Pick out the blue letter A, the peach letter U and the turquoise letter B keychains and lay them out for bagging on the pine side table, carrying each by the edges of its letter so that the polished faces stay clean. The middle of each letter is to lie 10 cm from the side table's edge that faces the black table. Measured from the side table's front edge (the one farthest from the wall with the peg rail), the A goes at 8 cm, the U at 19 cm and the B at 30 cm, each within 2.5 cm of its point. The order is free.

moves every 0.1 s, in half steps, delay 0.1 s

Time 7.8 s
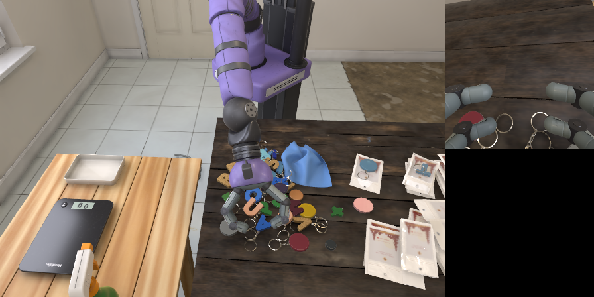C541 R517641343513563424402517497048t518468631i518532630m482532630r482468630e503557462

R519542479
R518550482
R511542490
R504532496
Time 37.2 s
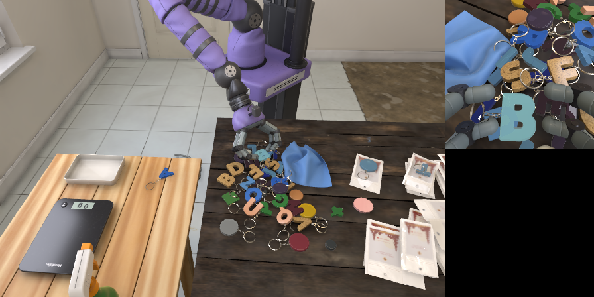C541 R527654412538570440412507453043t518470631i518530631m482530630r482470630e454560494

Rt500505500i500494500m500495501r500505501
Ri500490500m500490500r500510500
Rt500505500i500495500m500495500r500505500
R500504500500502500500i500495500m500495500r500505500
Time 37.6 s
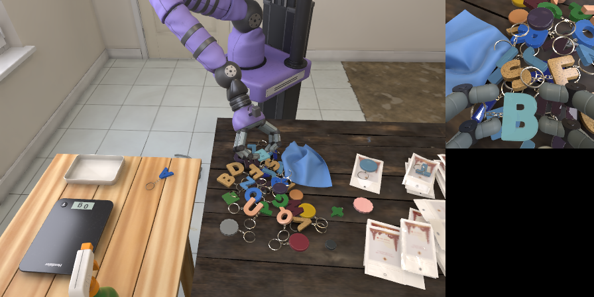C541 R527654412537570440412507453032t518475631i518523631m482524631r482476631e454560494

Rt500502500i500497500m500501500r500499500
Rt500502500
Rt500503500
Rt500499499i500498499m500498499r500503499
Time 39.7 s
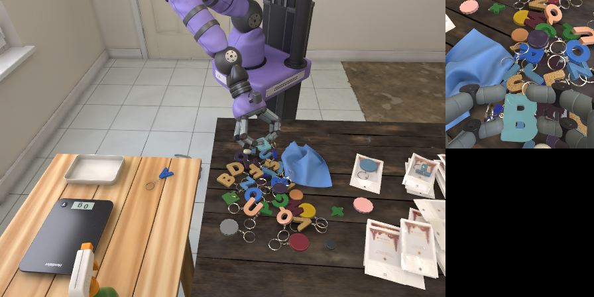C541 R527642412537571440412507454017t518480629i518513628m482523630r482477630e461546499

hold
hold
R479500484500504500500
R453498465501510502500
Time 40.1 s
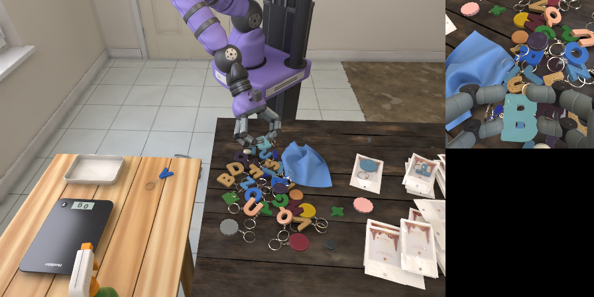C541 R525642411536570439411507455017t518480629i518513628m482523630r482477630e461545499

R436496452499514503500
R425496444499518503500
R418496438499520503500
R417496437499518503500
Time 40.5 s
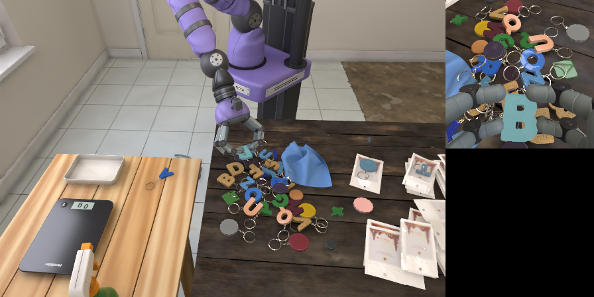C541 R511641400528571436407505465017t518480629i518513628m482523630r482477630e464543498

R415496437499518503500
R415494437499520503500
R418496438499520503500
R417498437499520503500
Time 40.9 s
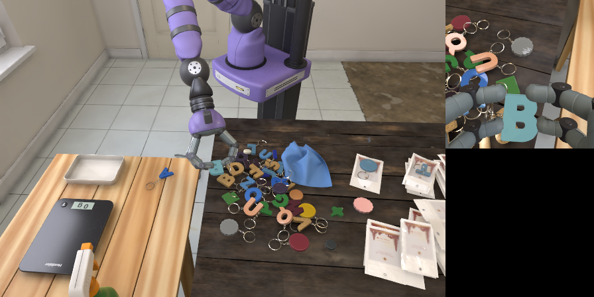C541 R492640386518571432402504478017t518480629i518513628m482523630r482477630e470542493

R417500437500520504500
R418506438500520504500
R421524441499518503500
R427546447499518503500
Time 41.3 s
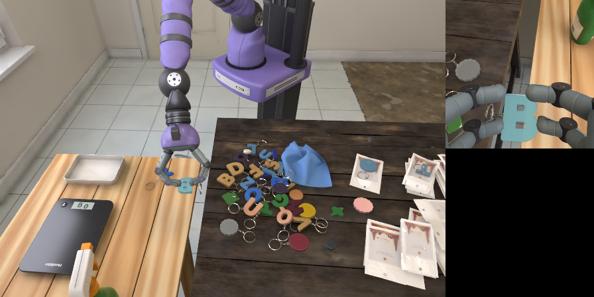C541 R471643371505571430400502494017t518480629i518513628m482523630r482477630e480547479

R440568456499514503500
R453582463501512502500
R454588471501510502500
R460580478498508501500
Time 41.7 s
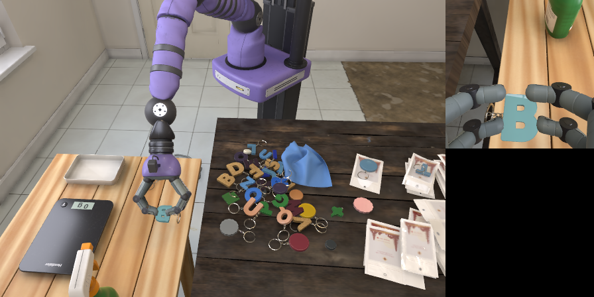C541 R459659362498572430400500503017t518480629i518513628m482523630r482477630e477563469

R463564489
R470546497
R476530501
R479524502
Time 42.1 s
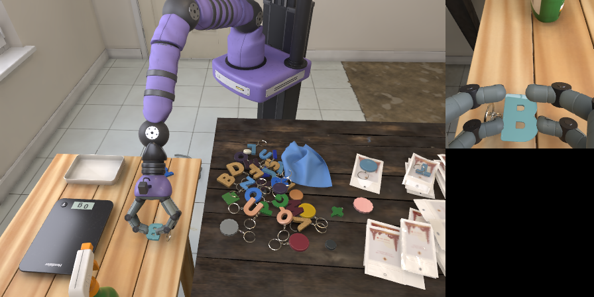C541 R452670361497571430400500505017t518480629i518513628m482523630r482477630e472574468

R480522501
R480524501
R485512501e502512495
Re506502495
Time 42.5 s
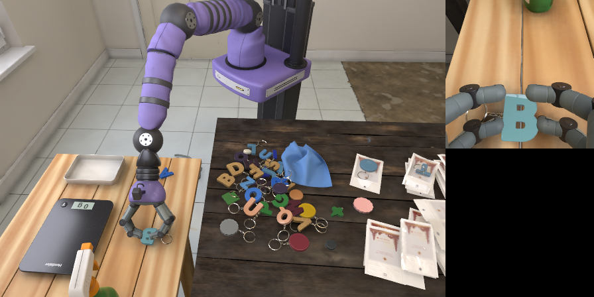C541 R448675361497571430400501505017t518480629i518513628m482524631r482477630e470578468

Rt500497500i500505501m500497498r500503498
Rt500492502i500513503m500503500r500496500
Rt500488501i500517502m500508500r500492500
Rt500490501i500514501m500508500r500492500
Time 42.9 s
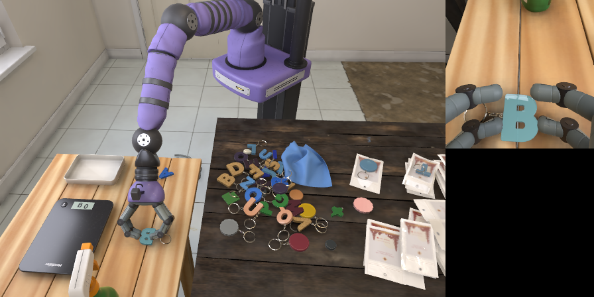C541 R448675361497571430400500505029t518475630i518520630m482525630r482475630e471579467

Ri500509500r500494500
Rt500498500m500503500
hold
hold
R503474501
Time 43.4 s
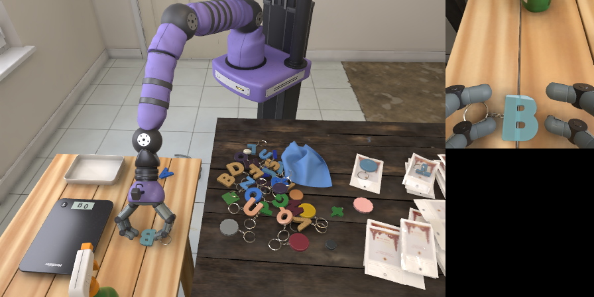C541 R448675361497571430400500505048t518467630i518532630m482532630r482468630e471579467

R505448502500502500500
R517428503496506502500
R529420504494510501500
R538412505489512501500
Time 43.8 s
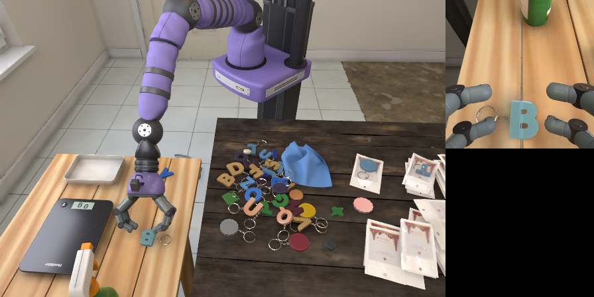C541 R449665361495570429400500507049t518467630i518532630m482532630r482468630e473570469

R547414505489514501500
R557422507489518501500
R572432506492520502500e509458522
R580450507496526500500
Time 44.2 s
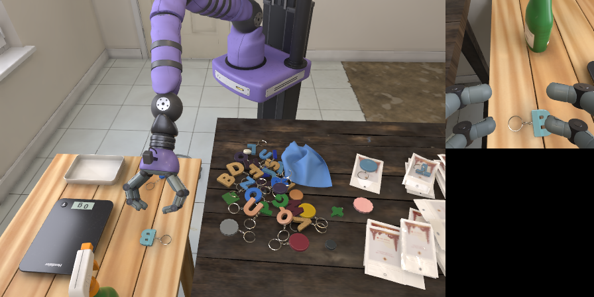C541 R461645363484564425402500521049t518467630i518532630m482532630r482468630e471556479

R595470506500528500500
R598490509504530498500
R601500510505532497500
R601504510505532497500
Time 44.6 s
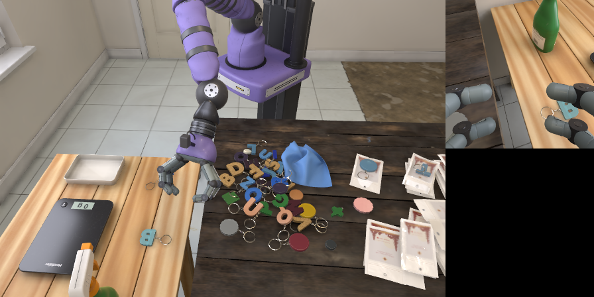C541 R481639364469564430409501541049t518467630i518532630m482532630r482468630e485551473

R598504509505532497500
R598506509505532497500
R596506508505530497500e564524463
R582504508505524497500
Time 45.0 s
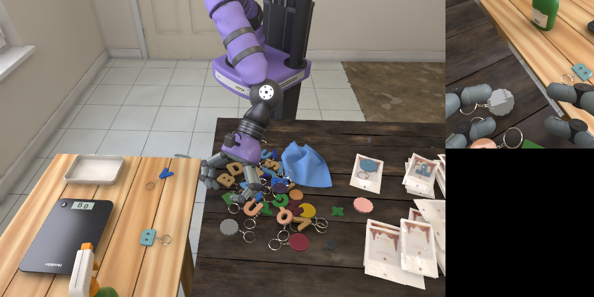C541 R503640367455568442422501562049t518467630i518532630m482532630r482468630e501554464

R562504507503520496500
R536502504
R512500501500504500500
hold
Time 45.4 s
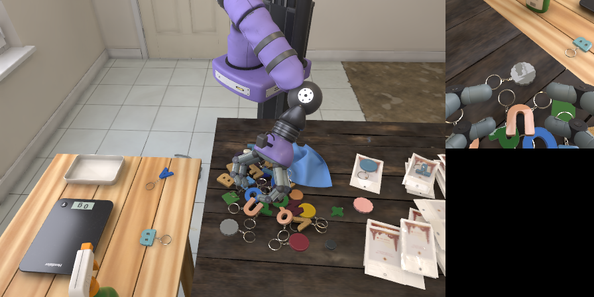C541 R514641368450569449429501571049t518467630i518532630m482532630r482468630e507556461

hold
R493522495t500502500i500498500m500498500r500502500
R487546488i500496499m500496499r500504499
R490550489i500499500m500499500r500502500
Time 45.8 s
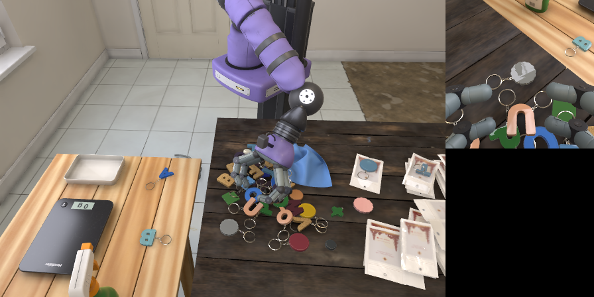C541 R513645367449570449430501571047t518468630i518531630m482531630r482468630e507560459

R497540495t500501500i500498500m500498500r500502500
R499528498i500501501m500501501r500499501
R500520500
R500508500
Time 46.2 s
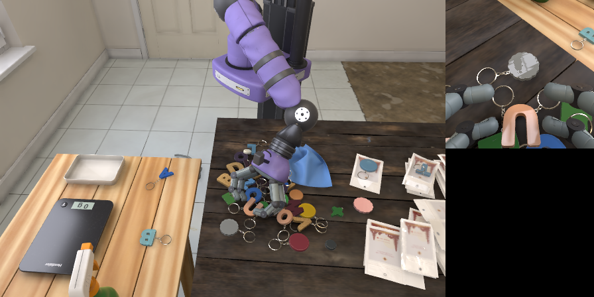C541 R512653366449569449430501571044t518470630i518530630m482530631r482470630e507564457

hold
R500500500
Rt500504500i500497500m500497500r500503500
Rt500506500i500495500m500495500r500505500
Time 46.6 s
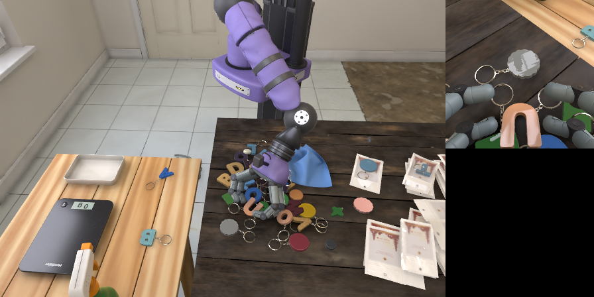C541 R512654366449569449430501571044t518471630i518530631m482530631r482470631e507565457

Ri500495500m500495500r500505500
Rt500503500i500495500m500495500r500505500
Rt500502500i500495500m500495500r500505500
Ri500495500m500499500r500501500
